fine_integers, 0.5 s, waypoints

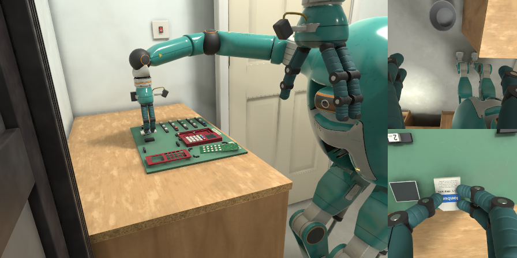R 638 -311 59, 0 4 -100, -3 100 4, 18, tips 0 -22 145, 12 14 147, -12 14 146. L 414 217 243, 0 0 -100, 0 -100 0, 126, tips 0 75 145, 12 -74 147, -12 -74 147. Base. Camera 735 570 354, -27 -90 -33, -95 31 -5
63763,-31099,5917,-438,31390,551,1815,0,-2165,14501,1151,1355,14652,-1152,1365,14647,41354,21684,24264,31401,11,5,12610,0,7514,14544,1152,-7405,14655,-1151,-7406,14654,0,0,0

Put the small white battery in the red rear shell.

48006,-29480,6468,-433,31393,551,320,0,-1595,14338,1151,919,14510,-1152,925,14504,41360,21685,24253,31403,7,6,12610,0,7514,14544,1152,-7405,14655,-1152,-7406,14654,-1,1,0
